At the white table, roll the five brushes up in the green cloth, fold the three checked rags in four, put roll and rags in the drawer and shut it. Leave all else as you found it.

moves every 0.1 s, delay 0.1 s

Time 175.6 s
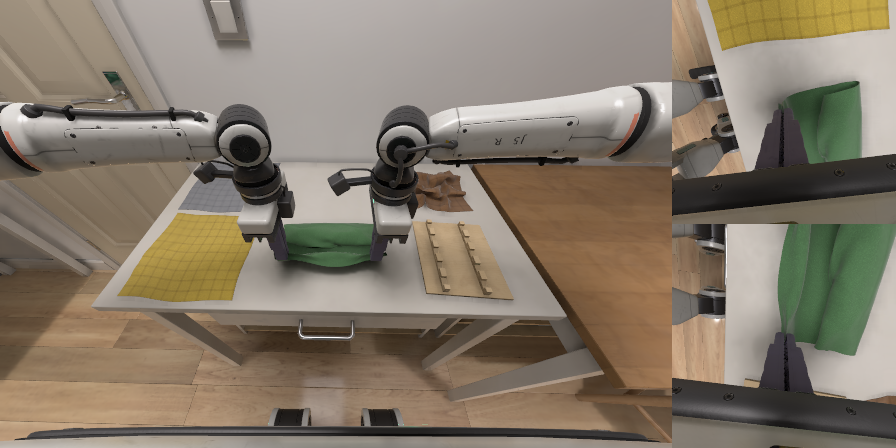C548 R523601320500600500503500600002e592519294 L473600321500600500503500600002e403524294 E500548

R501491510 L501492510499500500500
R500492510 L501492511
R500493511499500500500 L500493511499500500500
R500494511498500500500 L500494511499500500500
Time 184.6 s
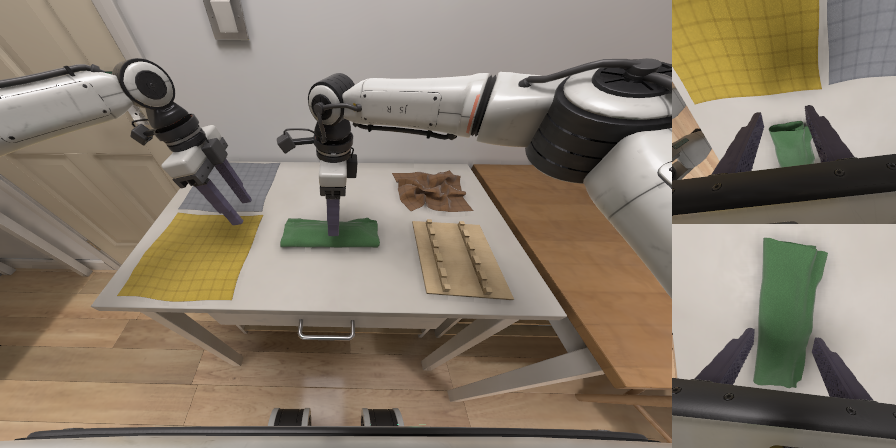C548 R500599344500600500503500600083e562523302 L447592344525597500503500600060e388528284 E500548

R496514498 L495502494500500495500
R499515499 L496502496499500495500
R501514500 L496502497499500496500
R501513501 L496502498500500496500
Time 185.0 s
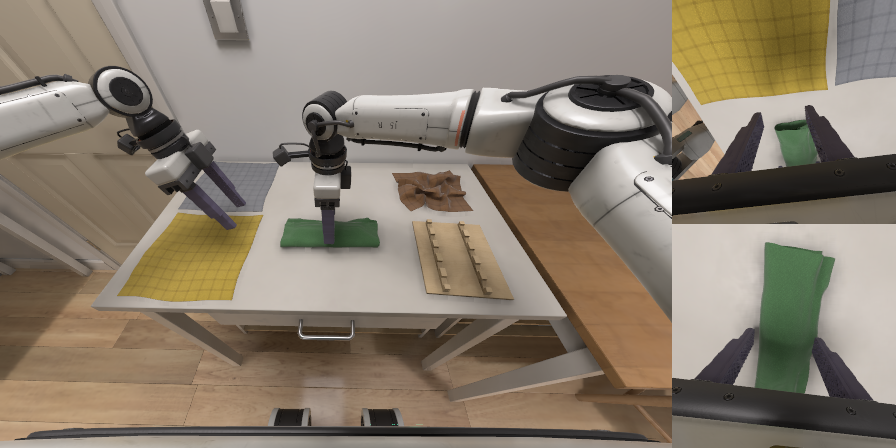C548 R498606343500600500503500600083e560526302 L444593341533594499503500600060e382530278 E500548

R500511500 L497502498500500496500
R500510500 L498502499500500496500
R500509500 L498502500500500496500
R500508500 L498502500500500496500
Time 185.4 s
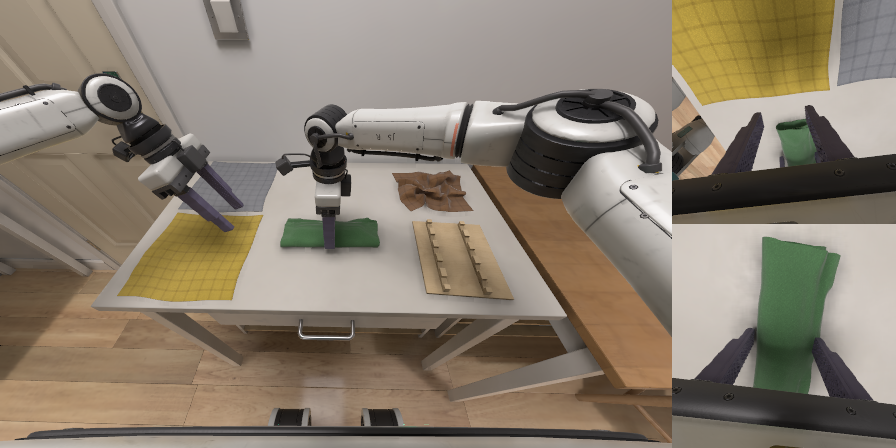C548 R499610343500600500503500600083e560528302 L443593341538592499503500600060e380532276 E500548

R500507500 L498502500500500497500
R500506500 L499501500500500498500
R500504500
L499500500500500499500
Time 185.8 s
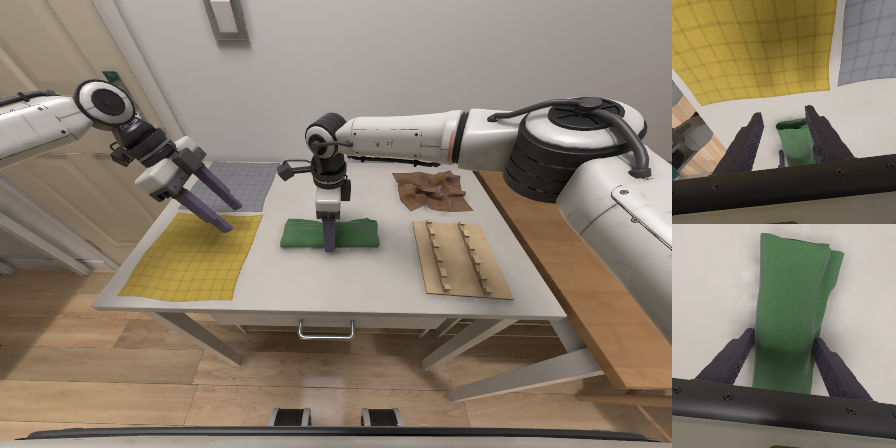C548 R498613343500600500503500600083e560530302 L443594341542591499503500600060e379533275 E500548

hold
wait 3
R500500500500500500497
hold
hold
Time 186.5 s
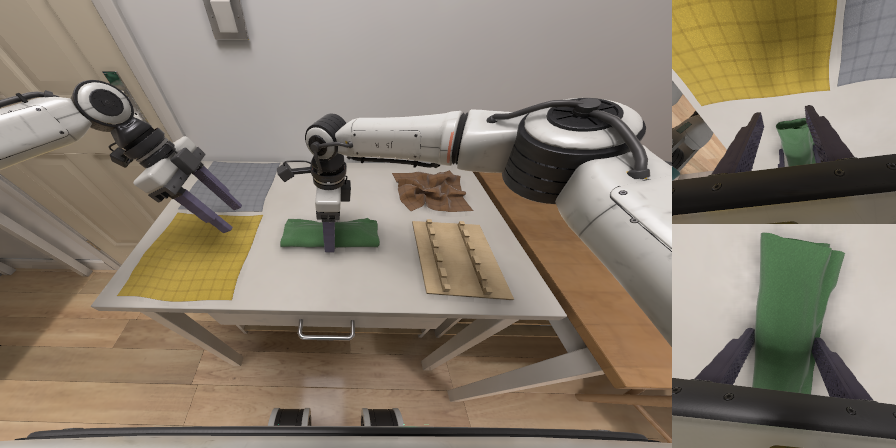C548 R498613343500600500503500600083e560530302 L442594341543590499503500600060e379533275 E500548

R500500500500500500497
hold
R500500500500500500497
hold
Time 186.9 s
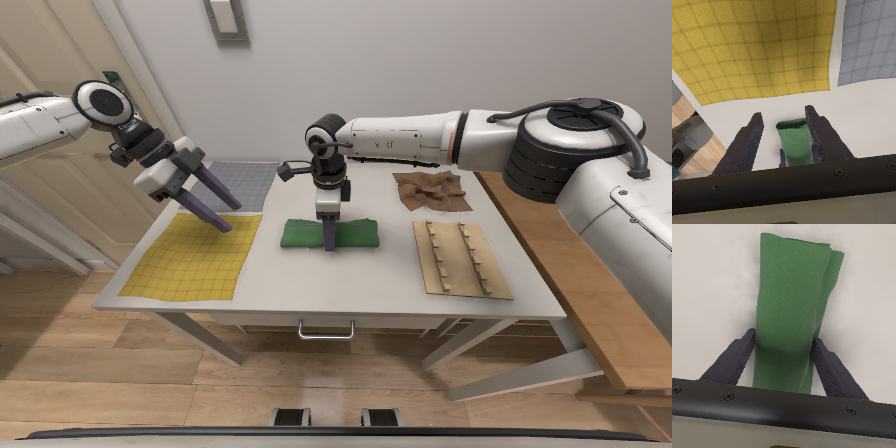C548 R498613343500600500503500600078e560530302 L442594341543590499503500600060e379533275 E500548

R500500500500500500497
hold
R500500500500500500497
hold
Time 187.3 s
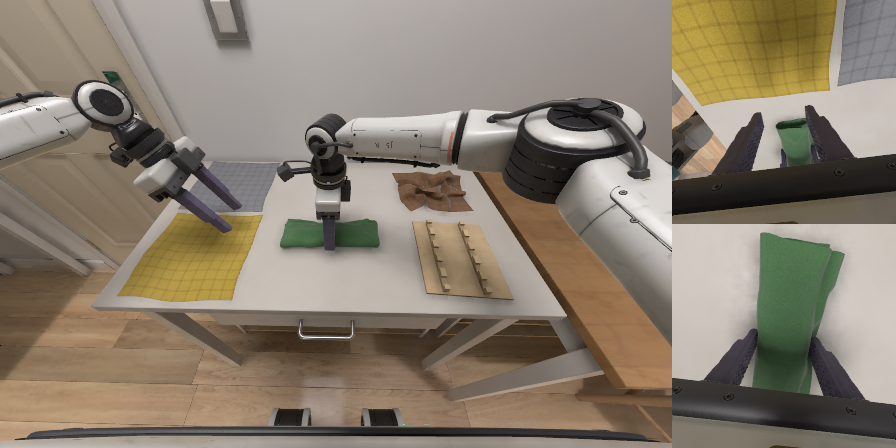C548 R498613343500600500503500600069e560530302 L442594341543590499503500600060e379533275 E500548

R500500500500500500497
hold
R500500500500500500497
hold
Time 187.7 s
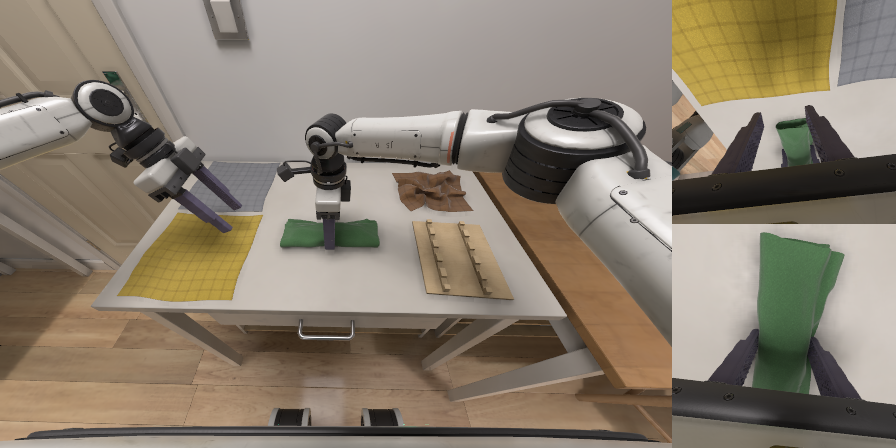C548 R498613343500600500503500600066e560530302 L442594341543590499503500600060e379533275 E500548

hold
hold
hold
hold
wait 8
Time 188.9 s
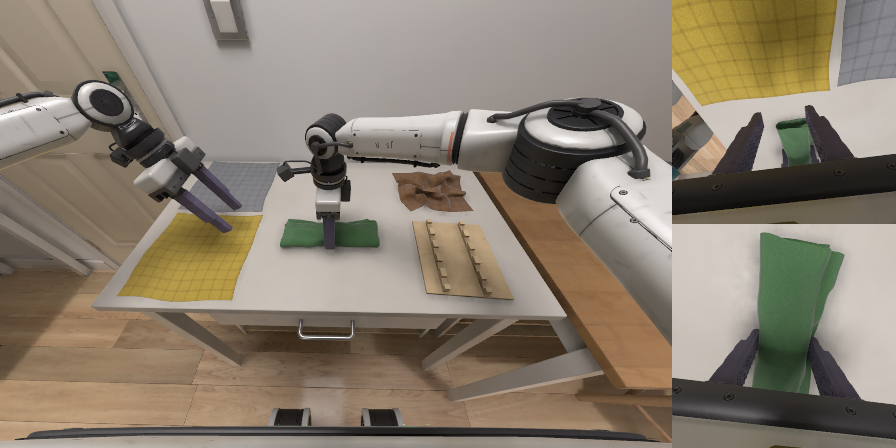C548 R498613343500600500503500600066e560530302 L442594341543590499503500600060e379533275 E500548

R501500500500502500500
R502499499500505500500
R503498499500508500500
R504498498500510500500
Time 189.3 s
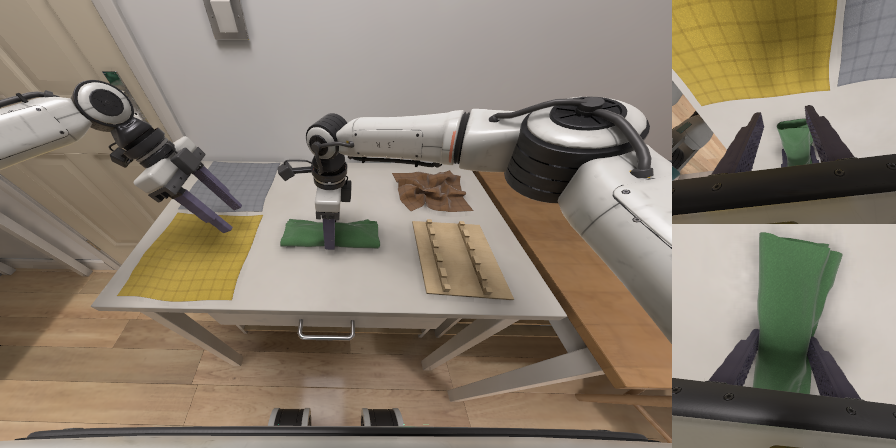C548 R499613342500600500508500600066e560530302 L442594341543590499503500600060e379533275 E500548

R505499498500512500500
R506499498500513500500
R506500498500513500500
R505500497500513500500
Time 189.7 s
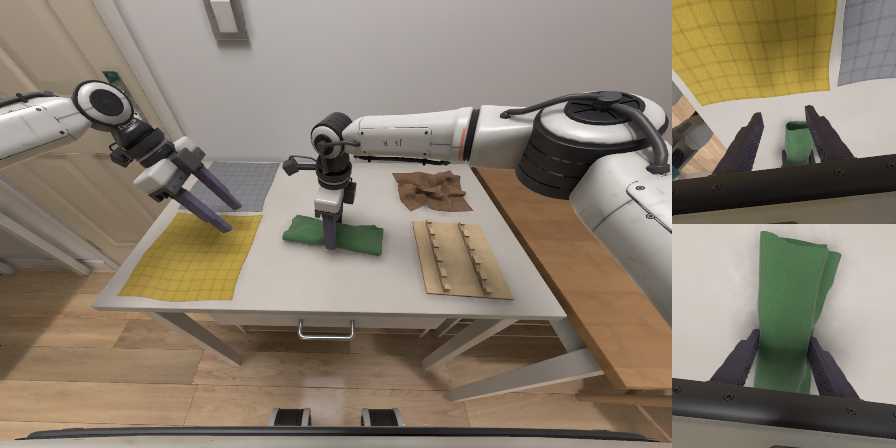C548 R501612342500600500526500596065e563529302 L442594341543590499503500600060e379533275 E500548

R505500497500513500497
R505500498500513500508
R506500498500513500500
R506500498500513500500
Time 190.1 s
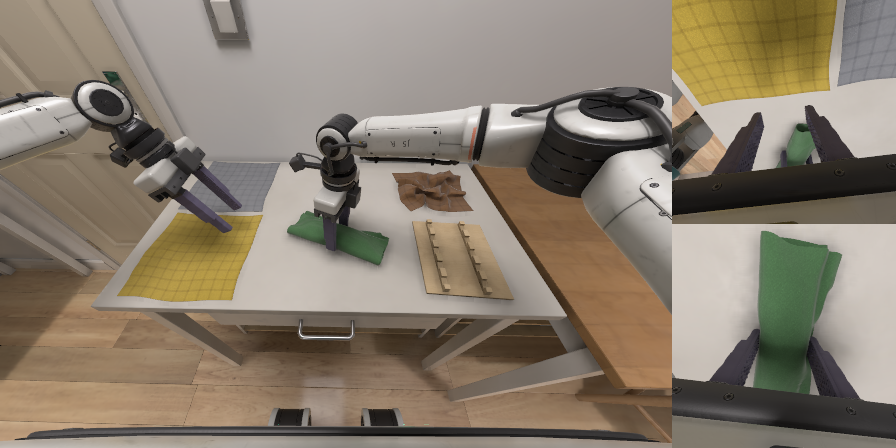C548 R503612341500600500545500589065e566528302 L442594341543590499503500600060e379533275 E500548

R505500497500513499500
R505501497500513499500
R506501497500513500500
R506500497500513500500
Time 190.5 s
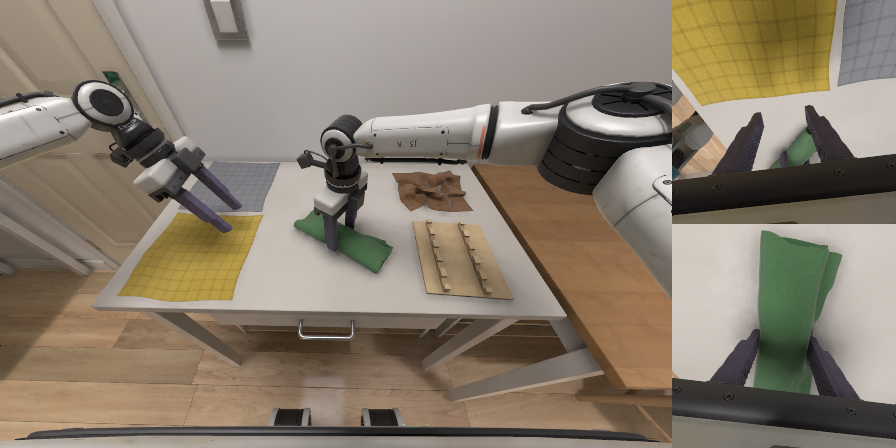C548 R506613339500600501562499578065e568527302 L442594341543590499503500600060e379533275 E500548

R506500498499513500500
R505500498499513500500e503495499
R505500498500513500500
R505500497500513500500
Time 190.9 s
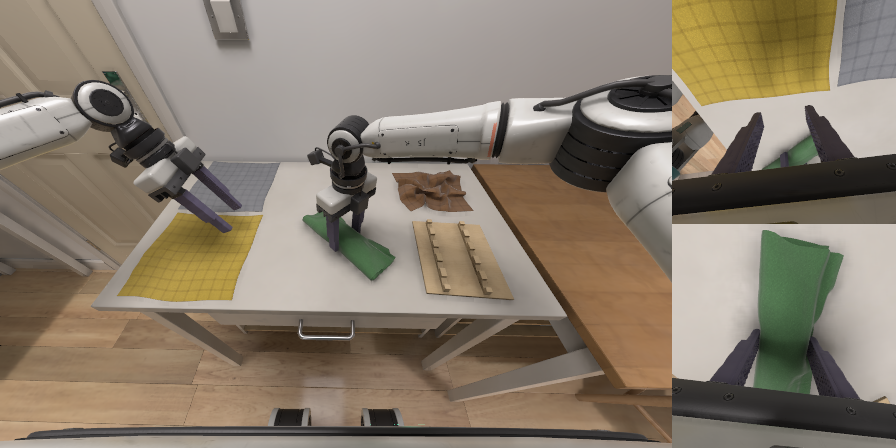C548 R508612338500600500577500564065e570526301 L442594341543590499503500600060e379533275 E500548

R506501497500513500500
R506501497500513500500
R505500498500513500500
R505500498500513500500
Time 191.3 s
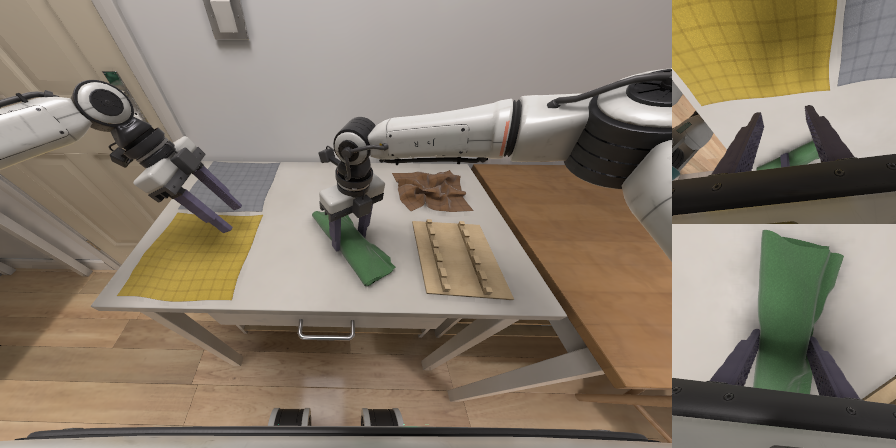C548 R511613337500600500588500547065e573524301 L442594341543590499503500600060e379533275 E500548

R506500497500513500500
R506500497500513499500
R507500497500513499508
R511500497500513500500
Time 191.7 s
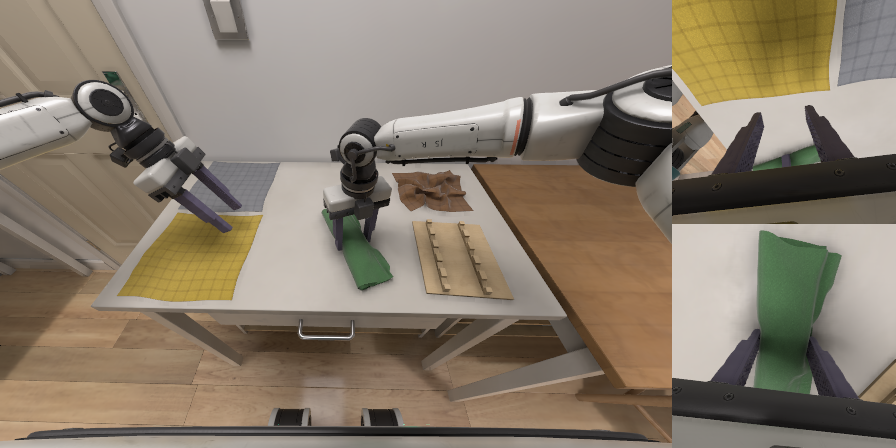C548 R513612336500600500596500529064e575523300 L442594341543590499503500600060e379533275 E500548

R514500496500512500500
R516500495500511500500
R518500495499511500497
R519500495499511500500
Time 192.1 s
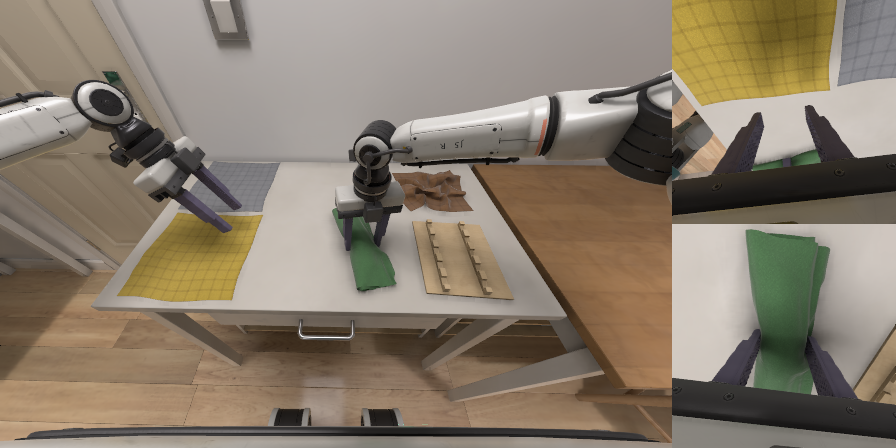C548 R519612334500600501599500511059e581522299 L442594341543590499503500600060e379533275 E500548

R519500495500510500497
R517500496500507500500
R517501496500504499497
R516501497
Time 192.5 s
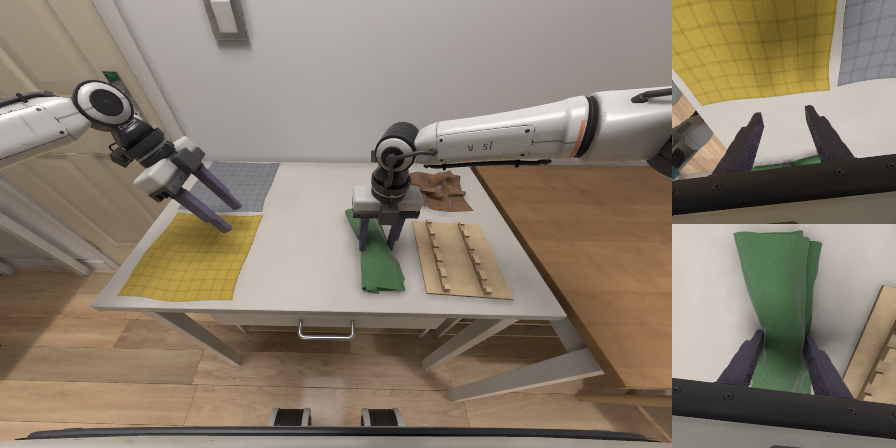C548 R527612332500600500600500498054e588520296 L442594341543590499503500600060e379533275 E500548

R515500498500500500497
R515501498
R513502498499500500497
R509502498
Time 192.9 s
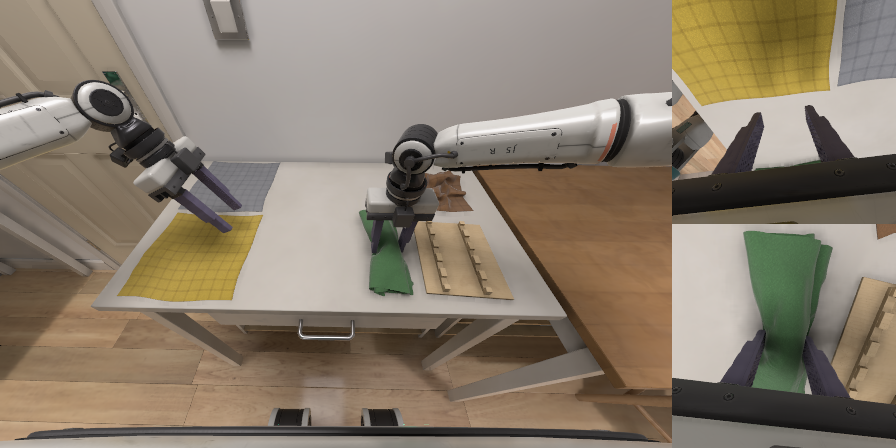C548 R534613331500600500600501497051e595520293 L442594341543590499503500600060e379533275 E500548

R506503499
R503503500500500499500
R502503500
hold
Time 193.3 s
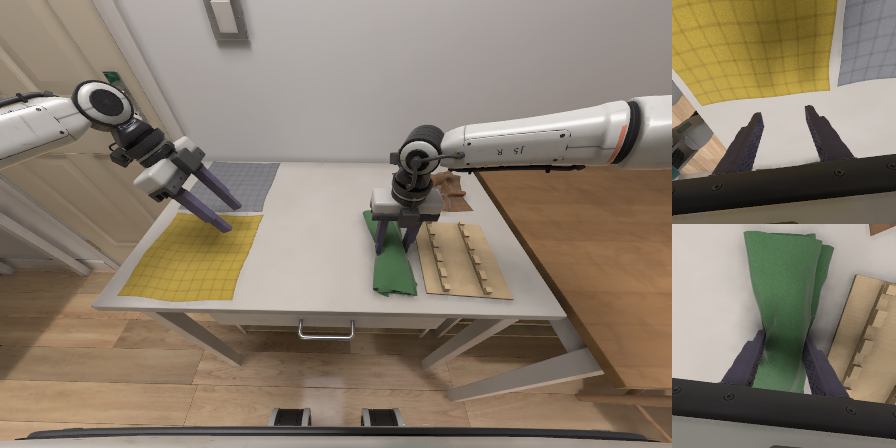C548 R536613330500600500600500497051e596520293 L442594341543590499503500600060e379533275 E500548

hold
R501502500500500500512
R501501500
R501500500
R500500500500500499500
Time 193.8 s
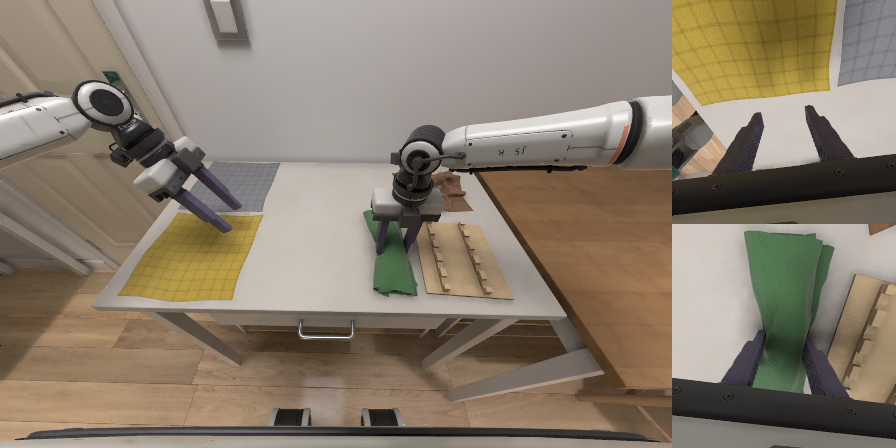C548 R536613330499600500600501497057e596520292 L442594341543590499503500600060e379533275 E500548

R499499500
hold
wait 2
R500499500
R500497500
